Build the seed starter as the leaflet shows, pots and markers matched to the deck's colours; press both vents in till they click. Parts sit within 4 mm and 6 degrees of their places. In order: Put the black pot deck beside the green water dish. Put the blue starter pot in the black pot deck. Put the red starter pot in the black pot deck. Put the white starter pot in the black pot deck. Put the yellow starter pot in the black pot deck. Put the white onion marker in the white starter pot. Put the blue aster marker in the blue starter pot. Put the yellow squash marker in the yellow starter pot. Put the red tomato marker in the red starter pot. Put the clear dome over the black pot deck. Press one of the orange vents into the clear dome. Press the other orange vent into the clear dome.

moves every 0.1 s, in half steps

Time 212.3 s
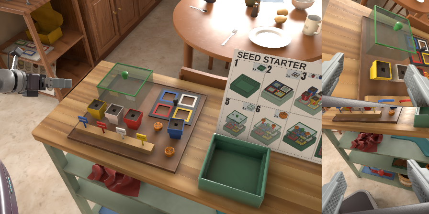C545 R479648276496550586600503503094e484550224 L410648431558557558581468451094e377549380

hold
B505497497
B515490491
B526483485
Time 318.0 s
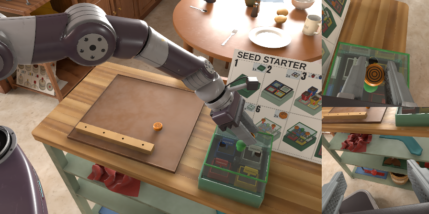C545 R493648270500550586600503498094e495550217 L553646364563573474462499407030e463563362

L504506498
L520516491
L529526487
L533532488
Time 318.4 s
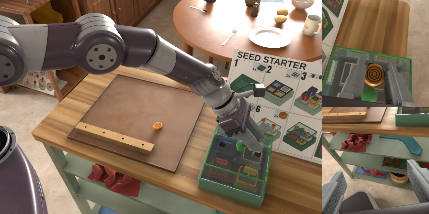C545 R493648270500550586600503498094e495550217 L558650362562573474462499407030e466568361

L527532491
L516528493
L504522498
L497516501
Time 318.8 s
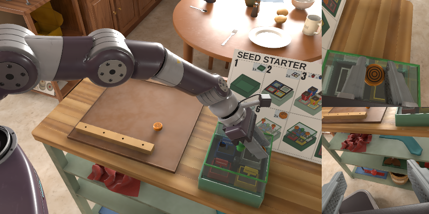C545 R493648270500550586600503498094e495550217 L562656361563573474462499407030e470575360

L497514501
L497514501
L497518501
L494526501
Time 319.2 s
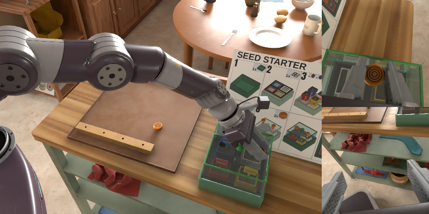C545 R493648269501550587600503498094e495550217 L562658361564572474462500407030e470578360

L494530501
hold
L497522501
L497510501
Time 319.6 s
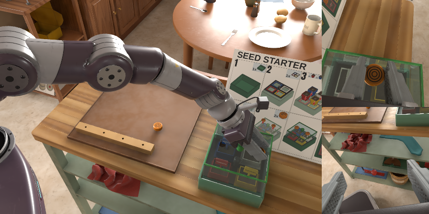C545 R493648269501550587600503498094e495550217 L562658361564572474462500407030e470578361

L497504501
hold
hold
hold
L497496501
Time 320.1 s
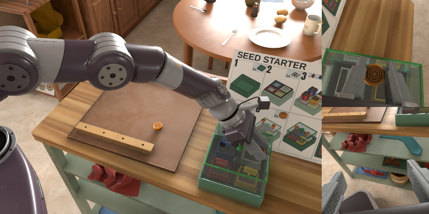C545 R493648270500550586600503498094e495550218 L562658361563573474462500407030e470578360

L499492502
L499490502
hold
hold
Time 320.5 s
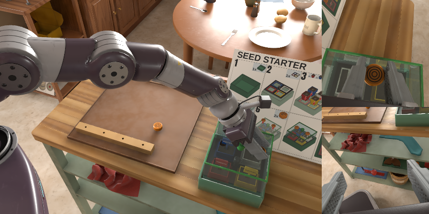C545 R493648270500550586600503498094e495550217 L562657361563573474462499407030e470577360

hold
hold
L497502501
L497506501
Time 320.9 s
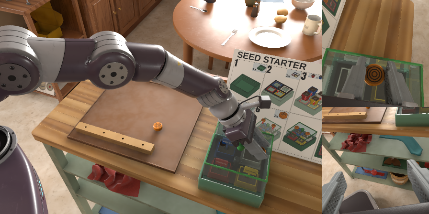C545 R493648270500550586600503498094e495550217 L562658361563573474462499407030e470577360

hold
L497500501498500499511
hold
hold
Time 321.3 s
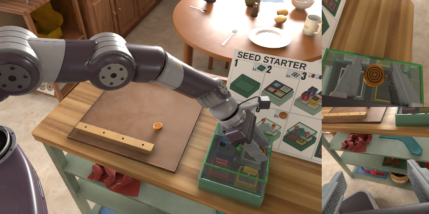C545 R493648270500550586600503498094e495550217 L562658361563573473462499407041e470578361

hold
hold
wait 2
L491476504
L480454509
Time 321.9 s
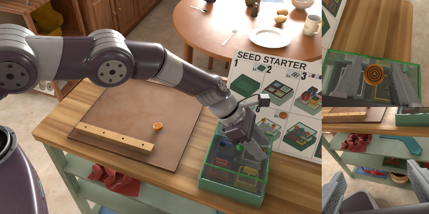C545 R493648270500550586600503498094e495550217 L561655362563573473462499407041e470576361

L464442520500498500500
L446446530500496500503
L429474543500494500500
Re502498501 L417506555499492502505e449482522
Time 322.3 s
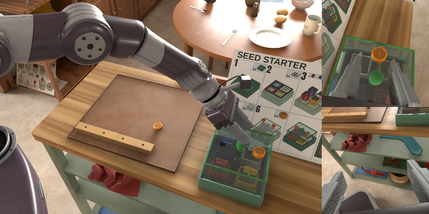C545 R493648269500550587600503498094e495550217 L549647369565572476466499406042e461564363

L414526560499492502500
L414532560500492500500
L415536558500492500500
L415536558500492500504
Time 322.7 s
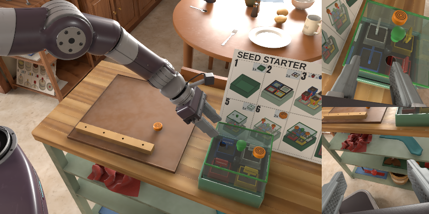C545 R493648270500550586600503498094e495550217 L531655382566572480472499404051e450564368

L414536560500492500500
L412536559500492500500
L414536560502490501500
L415536558502490501500
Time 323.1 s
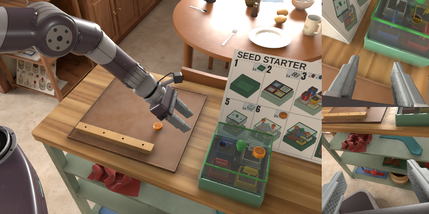C545 R493648270500550586600503498094e495550217 L512663395568572485479499402050e441567374

L415536558500492500500
L412536559500492500500
L415536558500492500500
L421534552502492501500
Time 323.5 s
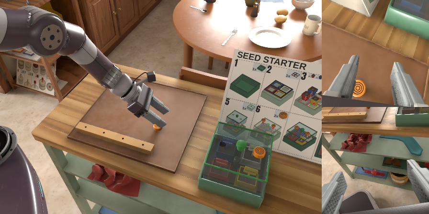C545 R493648270500550586600503498094e495550217 L494671408569572489485499401050e432572382

L437526541502492501500
L456516529
L477508514
L492502505
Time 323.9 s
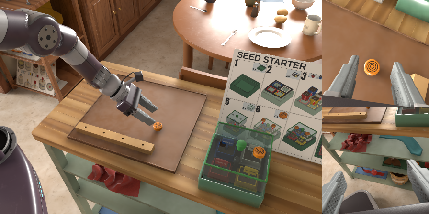C545 R493648270500550586600503498094e495550217 L486674413569572491487500401050e427575386

hold
L498498499500498500500
hold
hold
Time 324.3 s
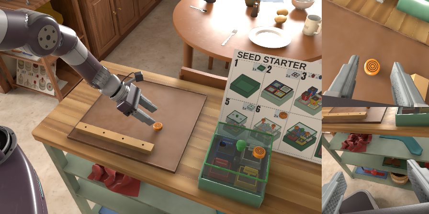C545 R493648270500550586600503498094e495550217 L486674413569572492488500401050e427575386

L511518497
L523536497
L522538499
L515532498
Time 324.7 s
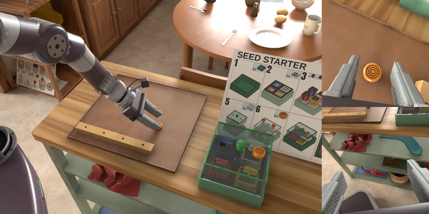C545 R493648270500550586600503498094e495550217 L490681413569572491488499401050e430581386

L510528499
L506524499
L501514498
L500504500
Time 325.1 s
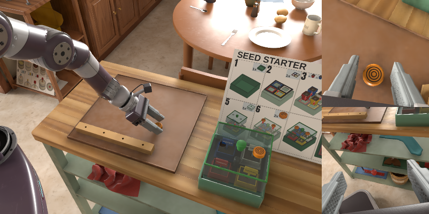C545 R493648270500550586600503498094e495550217 L492686412569572491488500401050e431586387

hold
L498498499500502500469
hold
hold
